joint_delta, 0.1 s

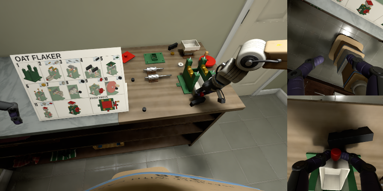R joints 94 48 -120 97 -50 -14 45, 458 -356 40, 31 0 -95, -2 100 0, 12, tips 0 -14 145, 0 15 145. L joints 148 54 -126 137 -76 30 -76, 271 334 256, 0 0 -100, 47 -89 0, 45, tips 0 31 146, 0 -31 146. Torso joints 595. Base. Camera 90 -10 576, 59 -7 -80, -13 -99 0

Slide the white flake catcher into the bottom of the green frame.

R498493501483503510489488t500528484i500460474 L500500500500500500500501t500501500i500500500 B500500500
